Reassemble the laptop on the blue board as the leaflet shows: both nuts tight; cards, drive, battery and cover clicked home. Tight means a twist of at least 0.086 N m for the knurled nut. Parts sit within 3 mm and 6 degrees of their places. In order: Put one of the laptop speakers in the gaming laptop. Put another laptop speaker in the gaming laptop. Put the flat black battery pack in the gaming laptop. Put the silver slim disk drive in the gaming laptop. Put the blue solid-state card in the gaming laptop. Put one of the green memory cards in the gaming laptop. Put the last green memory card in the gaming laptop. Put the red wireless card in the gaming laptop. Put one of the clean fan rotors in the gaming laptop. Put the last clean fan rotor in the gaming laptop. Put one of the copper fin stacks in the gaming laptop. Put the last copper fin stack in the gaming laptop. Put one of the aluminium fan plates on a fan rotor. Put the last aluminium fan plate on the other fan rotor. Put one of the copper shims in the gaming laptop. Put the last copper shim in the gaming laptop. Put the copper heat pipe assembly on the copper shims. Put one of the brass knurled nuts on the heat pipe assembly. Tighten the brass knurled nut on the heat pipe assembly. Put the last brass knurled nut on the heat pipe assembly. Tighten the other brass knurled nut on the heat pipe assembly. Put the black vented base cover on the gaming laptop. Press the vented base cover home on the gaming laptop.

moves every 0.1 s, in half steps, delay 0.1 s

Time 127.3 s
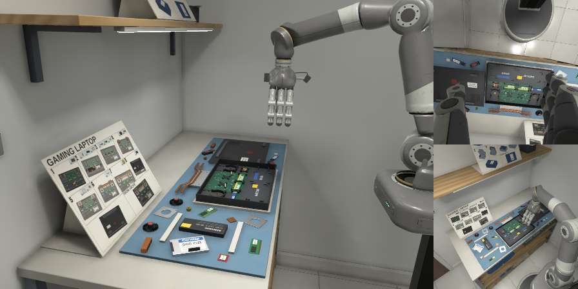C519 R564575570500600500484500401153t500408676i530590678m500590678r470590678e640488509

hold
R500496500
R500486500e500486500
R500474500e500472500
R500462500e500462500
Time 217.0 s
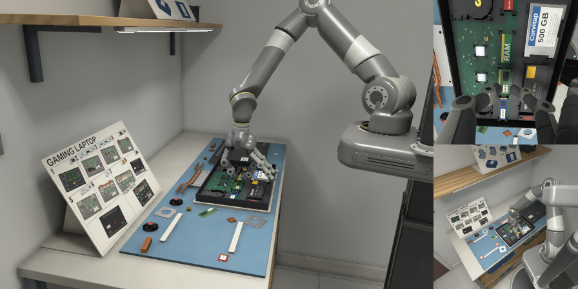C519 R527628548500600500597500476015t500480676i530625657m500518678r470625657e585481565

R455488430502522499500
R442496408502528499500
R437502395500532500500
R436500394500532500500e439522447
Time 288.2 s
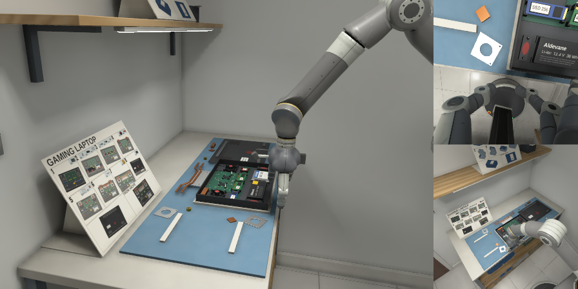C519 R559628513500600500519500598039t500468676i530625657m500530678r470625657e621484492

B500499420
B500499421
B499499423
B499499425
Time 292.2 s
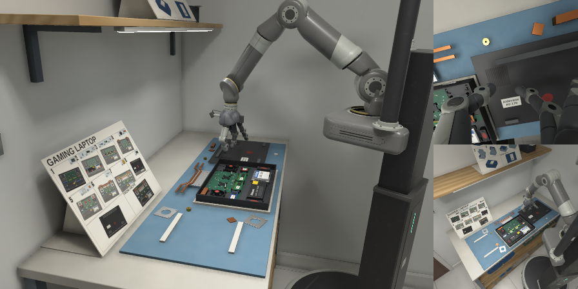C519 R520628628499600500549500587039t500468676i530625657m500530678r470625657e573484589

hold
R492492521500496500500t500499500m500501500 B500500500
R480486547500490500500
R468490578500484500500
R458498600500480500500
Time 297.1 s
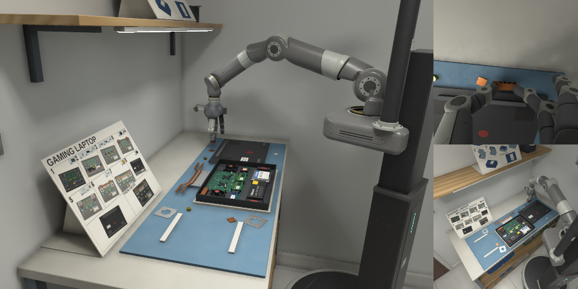C519 R502631675500600500519500598031t500472676i530597675m500526678r470599674e568516617

Ri500496501r500496502
hold
hold
R502476493
R502456479
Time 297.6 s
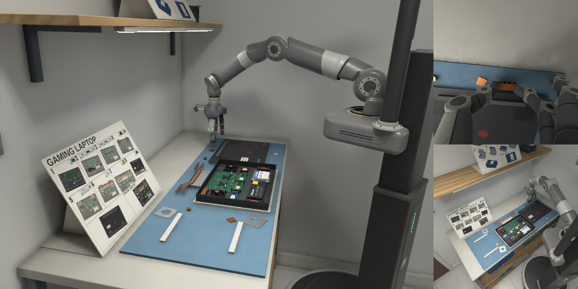C519 R502629674500600500519501598031t500472676i530594676m500526678r470596676e568514616

R507460444
R512478411500502500500
R512490390
R514496383500502500500
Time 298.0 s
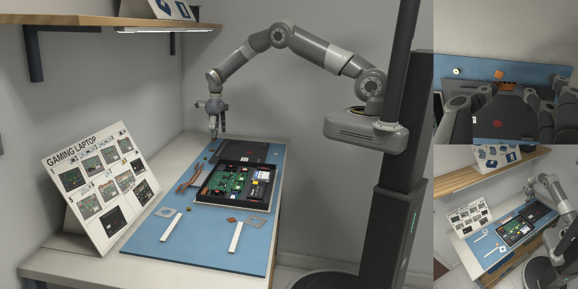C519 R504623657499600500520500598031t500472676i530594676m500526678r470596676e570499606

R514500383500502500500
R515500385500502500500
R514500383499504498500
R514500383
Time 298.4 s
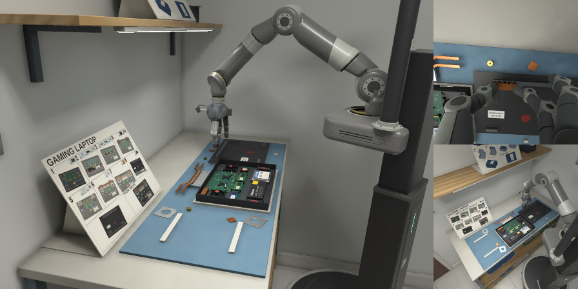C519 R507623631499600501522500598031t500472676i530594676m500526678r470596676e571489591

R513500386500502500500
R513498388
R513498394498502501500
R510502405
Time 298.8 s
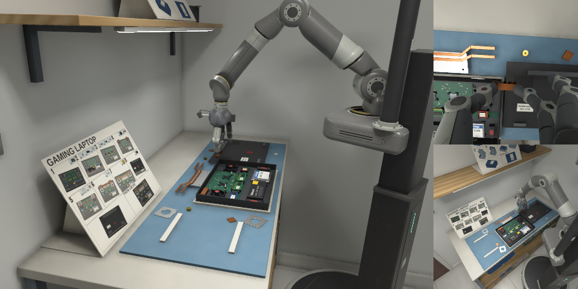C519 R509623606498600501524500597031t500472676i530594676m500526678r470596676e572482577

R508512433
R505520461500500500500
R503522482
R502518491
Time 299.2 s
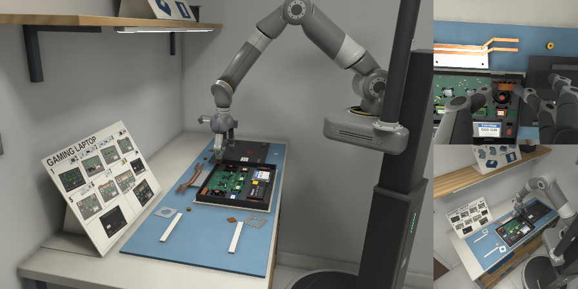C519 R510627595498600501524500597031t500472676i530594676m500526678r470596676e572482572

R501512498
R500508500
hold
hold
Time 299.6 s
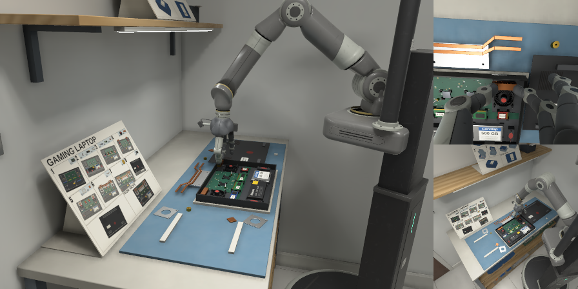C519 R510629595498600501524500597031t500472676i530594676m500526678r470596676e571483572

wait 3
R501502502499500498500
R501504502
R501506502499500498500
R500506500
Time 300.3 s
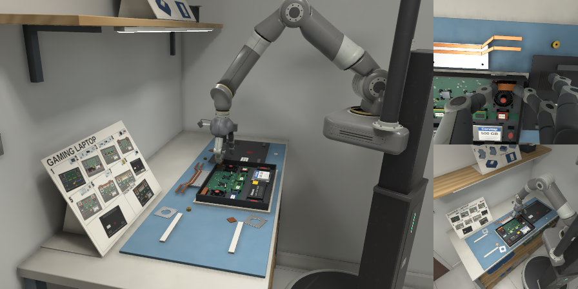C519 R510629595499600500524500597031t500472676i530594676m500526678r470596676e570484573

R500510500499502498500
R502512499
R500514500
R500512500
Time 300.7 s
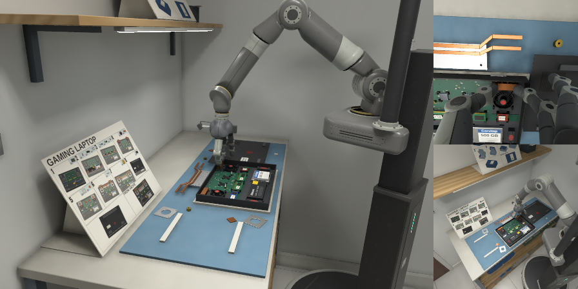C519 R510632595500600500525500597031t500472676i530594676m500526678r470596676e568486573

R500508500
hold
hold
hold
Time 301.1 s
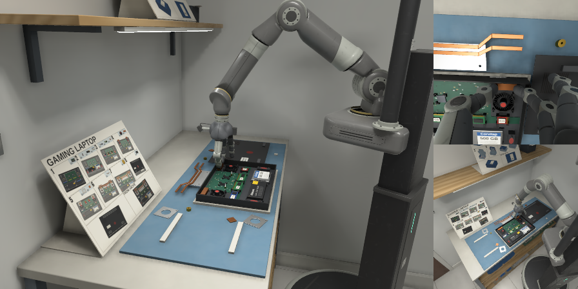C519 R510633595500600500525500597031t500472676i530594676m500526678r470596676e568487573

hold
Rt500517494i500503499m500473489r500501499
Rt500509497i500512494m500485495r500513493
Rt500499499i500522488m500499499r500521487
Rt500496500i500521487m500504500r500522486
Rt500495500i500516489m500505500r500518486
Ri500512491
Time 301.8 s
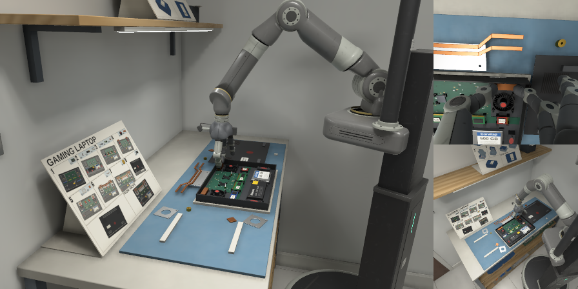C519 R510633595500600500525500597033t500470676i530615665m500527678r470617664e568487573

Rm500502500
Ri500505496
R500494500
R500482500
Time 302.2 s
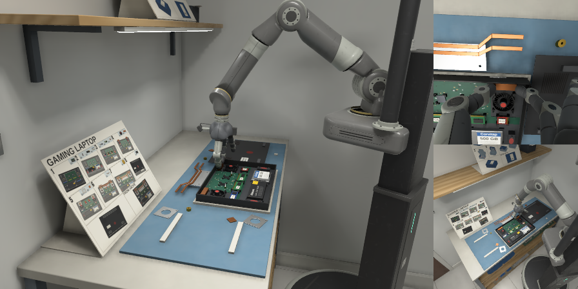C519 R510633595500600500525500597040t500467676i530624657m500530678r470624657e568487573

R502476499
R502478501t500501500i500502498
R501486502
R500492500
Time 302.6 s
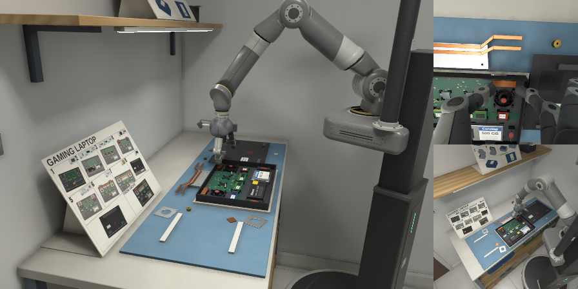C519 R510628595500600500525500597039t500468676i530623659m500530678r470624657e570484572

R500494500i500503497
hold
hold
hold
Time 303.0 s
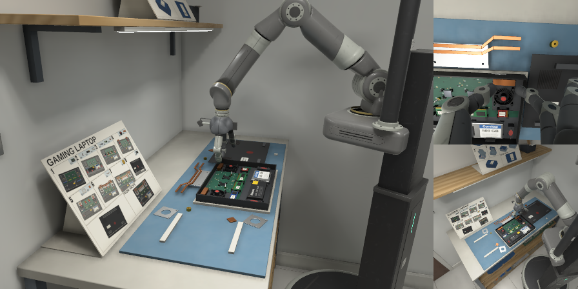C519 R510628595500600500525500597039t500468676i530623659m500530678r470624657e571483572

hold
hold
R490494480t500497500m500503500
R479488456500502500500
R466490426500504500500
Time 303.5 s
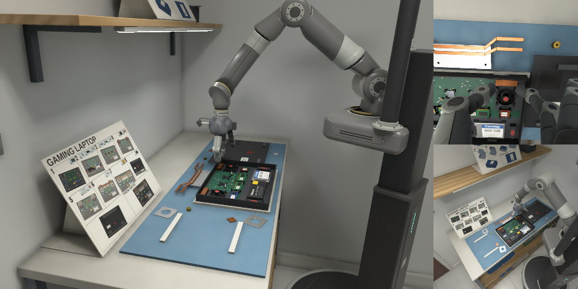C519 R508626591500600500525500597042t500467676i530623659m500532678r470624657e570483569

R454496405500506500500
R451500394500506500500
R448500392500506500500
R448498392500506500500
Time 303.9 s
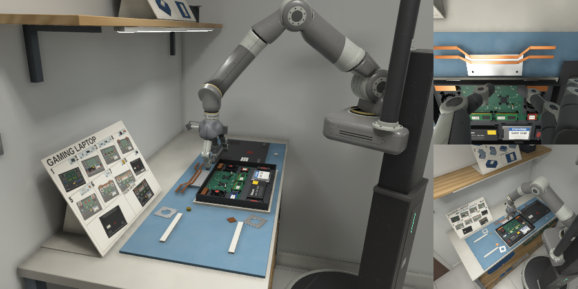C519 R495626566500600500531500595045t500465676i530623659m500533678r470624657e567488556

R448498392500506500500
R448500390499506502500
R448500390499506502500
R450500392500506500500
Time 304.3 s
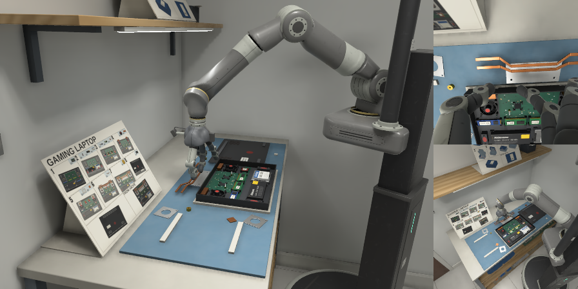C519 R485626544500600500535500594045t500465676i530623659m500533678r470624657e564497543

R448500392500506500500
R448500390499506502500
R448498392499506502500
R453500401499506502500
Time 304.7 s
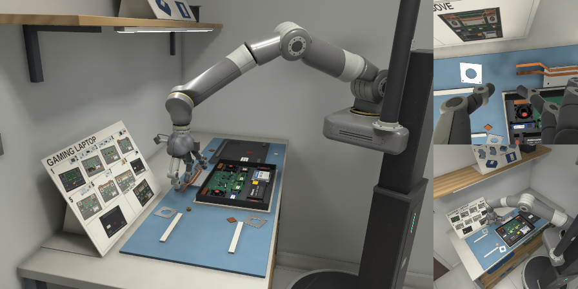C519 R473625520500600500539500592045t500465676i530622659m500533678r470624657e560512533

R458502412499506502500
R469512434498504501500
R478524459498502501500
R488526479
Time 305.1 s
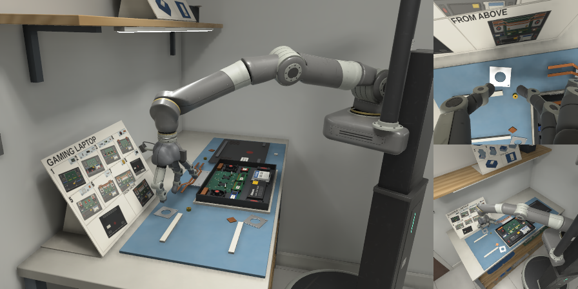C519 R466628505501600500542500591045t500465676i530622659m500533678r470624657e557530529

R493520491
R498512499
R500510500
hold
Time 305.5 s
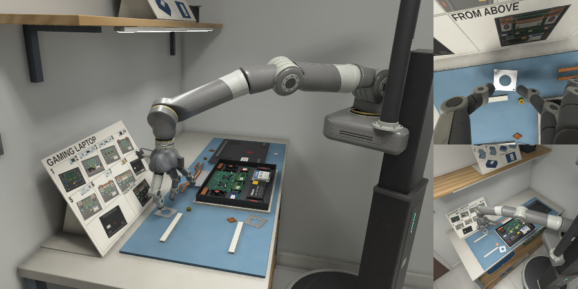C519 R465632504500600500542500591045t500465676i530622659m500533678r470624657e556534529

R500502500
hold
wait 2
R501502502
R499504502
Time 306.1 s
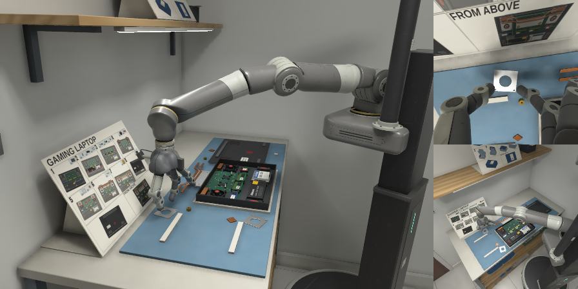C519 R465632504500600499542501591045t500465676i530622659m500533678r470624657e556535529

R499506502
R499508502501500502500
R499514502
R500520500
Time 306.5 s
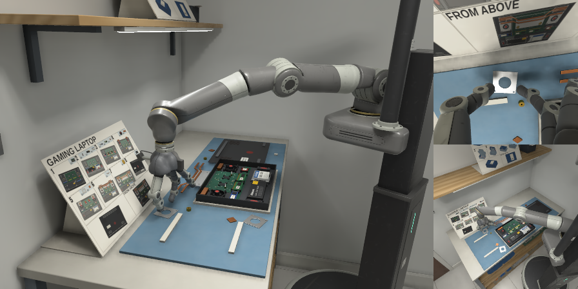C519 R464635505499600500542501591045t500465676i530622659m500533678r470624657e556536529

R500524500
R500522500
R501514502
hold
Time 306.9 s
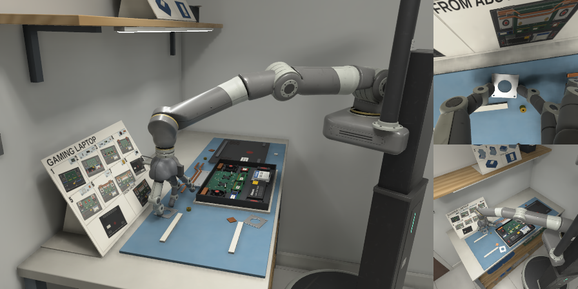C519 R465639505499600500542501591045t500465676i530622659m500533678r470624657e556539529

R500502500
hold
Rt500504500i500502498m500496500
Rt500505500
Rm500495500
Rt500505500m500495500
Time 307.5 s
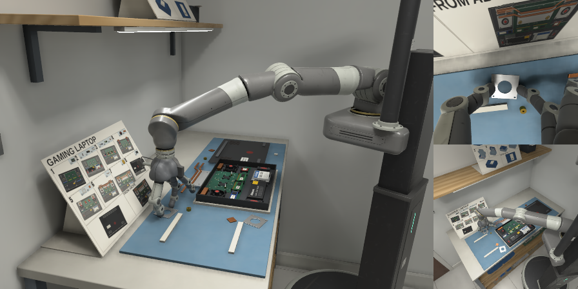C519 R464639505499600500543501591040t500468676i530622660m500531678r470624657e556539529

Rt500505500m500495500
Rt500505500m500495500
Rt500499500m500495500
Rt500499500m500494500
Rt500503499m500496499r500500501
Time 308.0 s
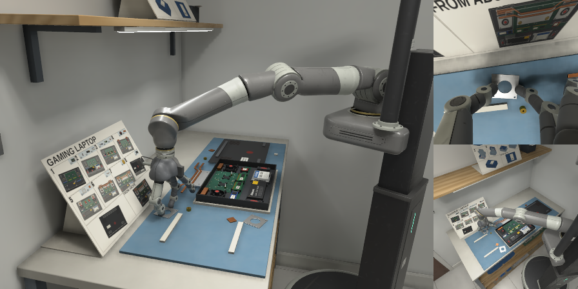C519 R465639505499600500543500591035t500470676i530621660m500528679r470624657e556539529

Rt500508498i500500499m500490497r500497503
Rt500513496i500496503m500483494r500493506
Rt500513496i500493506m500481494r500493506
R500500500i500494505r500492506
R500490500i500495503r500492506
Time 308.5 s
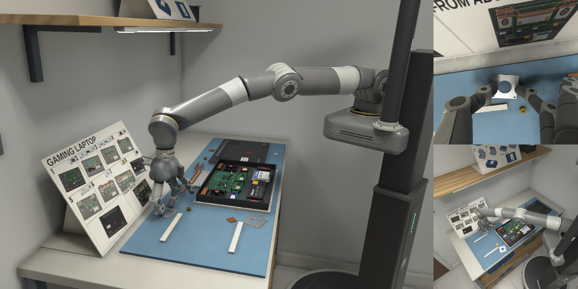C519 R464639505499600500543500591035t500471676i530614666m500529678r470618663e556539529

R500478500i500495503r500492506
R500474500r500492505
R502482499i500501499r500492505
R500488500r500492505
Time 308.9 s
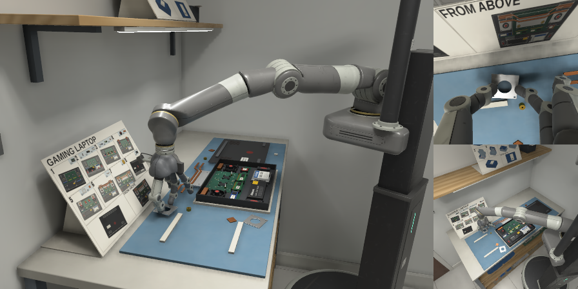C519 R465635505499600500542501591035t500471676i530604673m500529678r470609669e556536529

R500490500i500505497r500492505
Rr500492505
hold
hold
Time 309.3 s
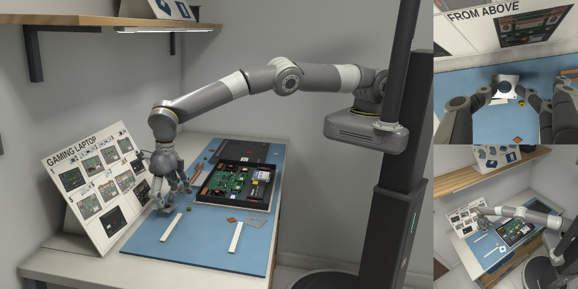C519 R464633505499600500542501591035t500471676i530606671m500529678r470600674e556535529

hold
hold
R508474506
R520454513
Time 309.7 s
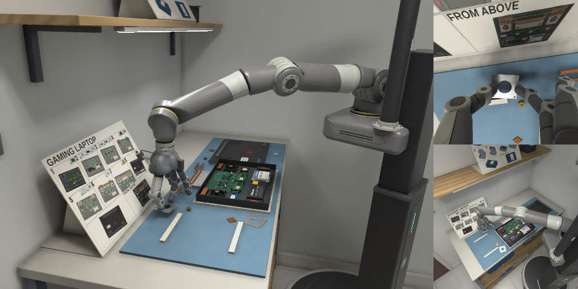C519 R465632505499600500542501591035t500471676i530608670m500529678r470598676e557532529

R536460523500496500500
R551482533501492498500
R557494538501490498500
R567496543500490500500
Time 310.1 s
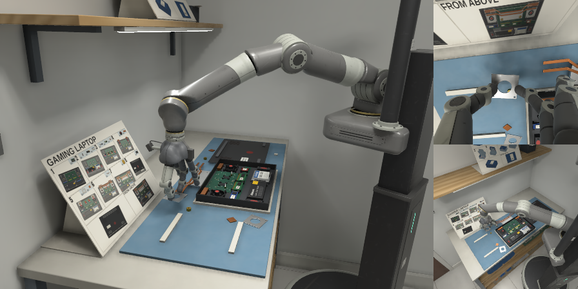C519 R475626511500600500538500593035t500471676i530608670m500529678r470598676e562512528

R580496552500490500500e531412520
R589496557501488498500e532416526
R594500565501486498500
R592502561501488498500
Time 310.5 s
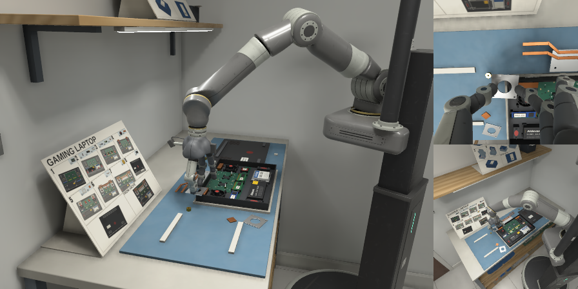C519 R497626525499600499528501596035t500471676i530608670m500529678r470598676e570493534

R576506549501490498500
R551512533501492498500
R526518518
R512520507
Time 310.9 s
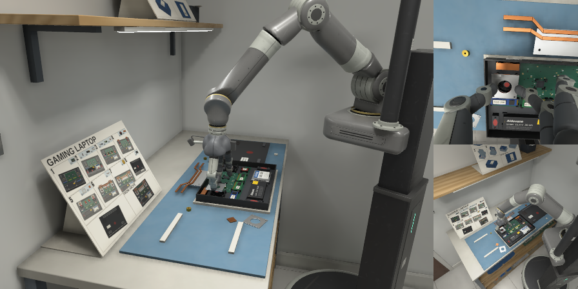C519 R506628531499600500523500597035t500471676i530608670m500529678r470598676e573486537

R505516503501500498500
R501510502
hold
hold
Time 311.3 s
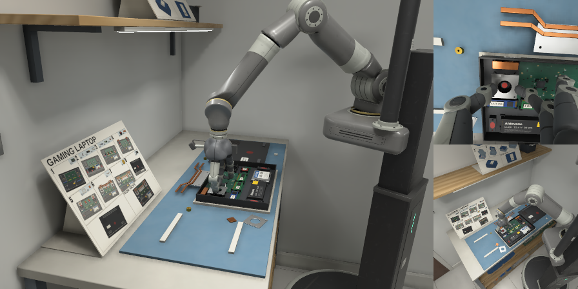C519 R507630532501600500523500597035t500471676i530608670m500529678r470598676e572488537

hold
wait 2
R500500500498500501500
R500504500499500502500
R500510500
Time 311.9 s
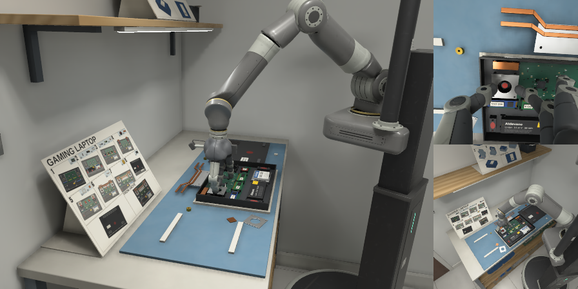C519 R507631531500600500523500597035t500471676i530608670m500529678r470598676e572488537

R500516500
R500512500
hold
hold
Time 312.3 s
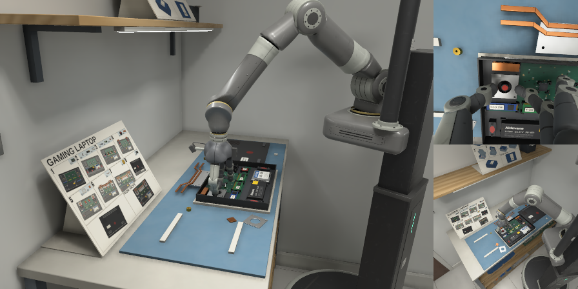C519 R506633531500600500523500597035t500471676i530608670m500529678r470598676e571489537

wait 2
Rt500511497i500501499m500483495r500503498
Rt500505498i500505496m500491497r500512493
Rt500497499i500514489m500500499r500520487
Rt500495500m500503500r500517489
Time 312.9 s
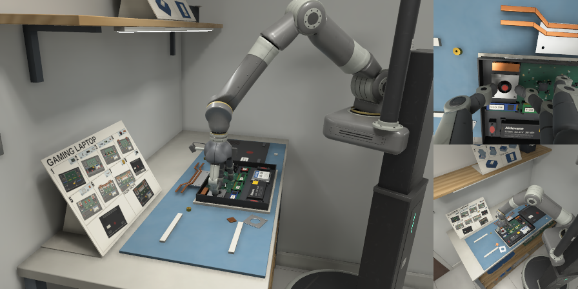C519 R506633531500600500523500597035t500471676i530608670m500529678r470608670e571489537

Rt500494500m500504500r500514489
Rr500510491
Rt500498500m500502500
Ri500505496
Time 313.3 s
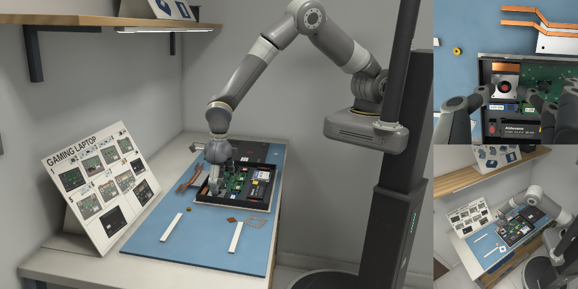C519 R506633531500600500523500597043t500466676i530618663m500532678r470623658e571489537

R501494502
R501482502i500505496r500501500
R500476500i500505496
R502478499i500503497
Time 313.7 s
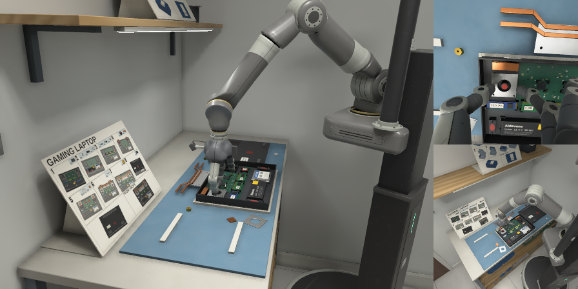C519 R506630532499600500523500597044t500466676i530623659m500532678r470626656e573487537

R502486499
R500492500i500502498
R500494500
hold
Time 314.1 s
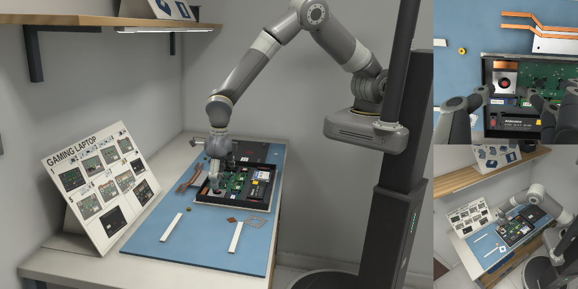C519 R506628532499600500523500597044t500466676i530622659m500532678r470625657e574486538

hold
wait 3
R505494494500484500500t500499500m500501500
R509488489500464500500
R516490483500440500500
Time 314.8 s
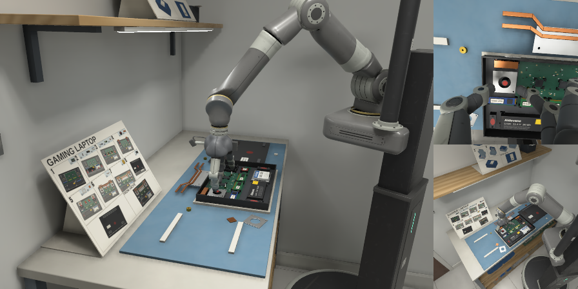C519 R507627530500600500515500599044t500465676i530623659m500533678r470625657e574484538

R521496477500424500500
R521500473500416500500
R521500473500414500500
R521498473500414500500
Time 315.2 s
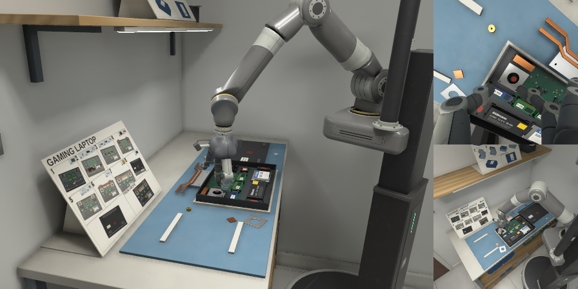C519 R511626525500600500457500590045t500465676i530623659m500533678r470625657e575482542

R521498473498412501500
R523500472500412500500
R523500472500414500500
R523500472500414500500
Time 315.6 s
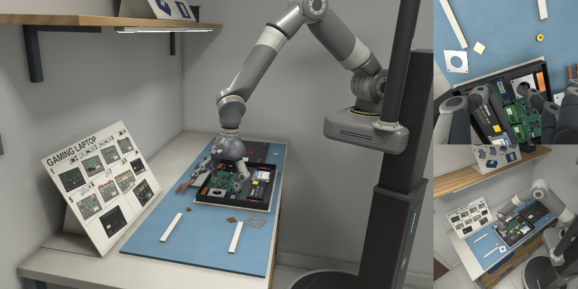C519 R516626519499600499410500543045t500465676i530623659m500533678r470625657e575481546

R522500475500414500500
R521500473500412500500
R521498473500414500500
R523498472500414500500
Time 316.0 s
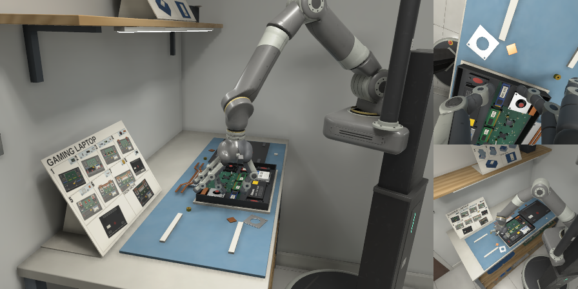C519 R521626512499600499405499469045t500465676i530623659m500533678r470625657e574481549

R524500474500414500500
R523500472500412500500
R521500473500412500500
R521500473500414500500
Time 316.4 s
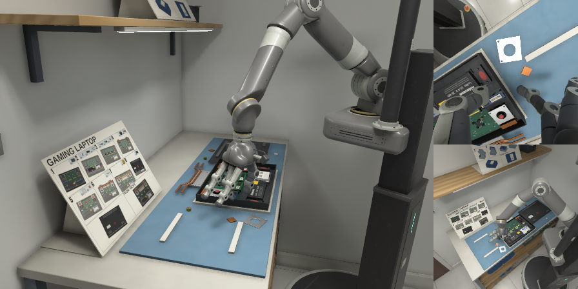C519 R526626506500600499439499421045t500465676i530623659m500533678r470625657e573482552

R521500473500414500500
R523500472500414500500
R523500472500414500500
R523500472500412500500
